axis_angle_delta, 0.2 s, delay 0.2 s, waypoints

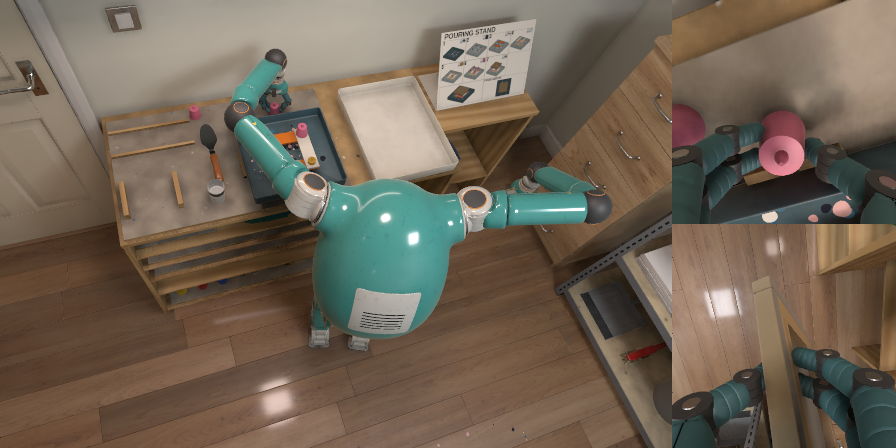R 302 -528 -14, 0 0 -100, 96 27 1, 8, tips 0 -13 144, 12 13 145, -12 11 146. L 600 369 50, 0 0 -100, -2 -100 0, 28, tips 0 23 145, 12 -23 146, -12 -22 146. Base. Camera -609 282 1476, 46 -10 -88, 3 -99 13

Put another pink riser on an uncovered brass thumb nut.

right position: 0.0 0.0 0.1; rotation: -0.68 -0.73 -0.04 0.2; gripper: 0.0; thumb: 0.0 1.9 -0.9; index: 0.0 -1.7 -0.7; middle: 0.0 -1.4 -0.6
left position: -3.4 0.2 6.3; rotation: -0.10 0.07 -0.99 0.8; gripper: 1.4; thumb: 0.0 -1.2 -0.4; index: 0.0 0.9 -0.2; middle: 0.0 0.8 -0.2
base: 0.0 0.0 0.0
